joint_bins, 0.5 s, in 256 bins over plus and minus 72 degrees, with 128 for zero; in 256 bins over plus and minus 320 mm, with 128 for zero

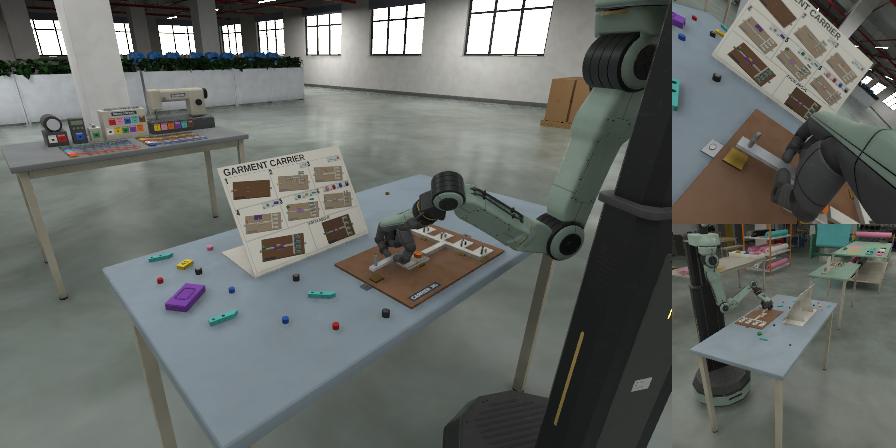R joints -90 4 117 -36 -100 52, 195 449 886, 5 2 -100, 91 42 5, 3, tips 22 40 128, 24 70 131, 8 54 76, -14 51 68. Torso joints 654. Base. Camera -674 798 1387, 90 -20 -40, -22 -98 0

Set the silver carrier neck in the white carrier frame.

126 128 127 128 128 130 0 128 128 128 128 128 128 128 128 128 128 128 128 128 128 128 128
